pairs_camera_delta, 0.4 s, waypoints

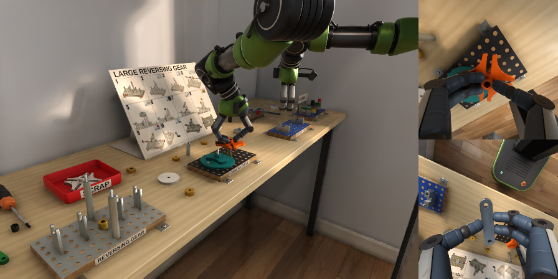R 243 -96 914, -2 94 35, -16 34 -93, 13, tips 0 -16 129, 12 15 131, -12 15 130. L 67 8 875, -5 94 35, 99 0 14, 12, tips 0 15 129, 12 -14 130, -12 -14 131. Base. Camera 1177, 2 -94 -35

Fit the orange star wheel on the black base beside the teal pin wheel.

R: position x=+0 y=+0 z=+0 rotation rx=+0.1 ry=-0.9 rz=-0.3 grip=-13 thumb thumb_x=+0 thumb_y=+6 thumb_z=-3 index index_x=+0 index_y=-4 index_z=-2 middle middle_x=+0 middle_y=-4 middle_z=-2 | L: position x=+0 y=+8 z=+3 rotation rx=+0.2 ry=+0.3 rz=-0.3 grip=-12 thumb thumb_x=+0 thumb_y=-3 thumb_z=-1 index index_x=+0 index_y=+2 index_z=-1 middle middle_x=+0 middle_y=+5 middle_z=-2 | base forward=+1 left=+0 turn_left=+0.1
